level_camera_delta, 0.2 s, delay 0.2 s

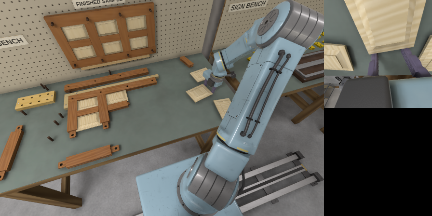R 268 619 572, 0 100 0, -50 0 87, 48. Base. Camera 635, 0 80 59, 100 0 0

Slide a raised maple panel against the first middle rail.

R428500458499497500500 B500500500
